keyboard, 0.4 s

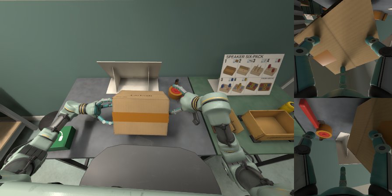R 165 481 379, -26 72 65, -93 -35 3, 142, tips 0 -82 146, 71 36 147, -71 41 147. L -177 531 361, 100 1 -1, 1 58 82, 123, tips 0 69 146, 61 -36 146, -59 -35 147. Base. Head 3 50. Camera 686, 0 77 64, 100 0 0

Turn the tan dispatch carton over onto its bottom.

R> d12 f19 s2 index 0 4 -1 L> d11 f5 w3 i25 x2 index -2 2 0 middle -1 1 1
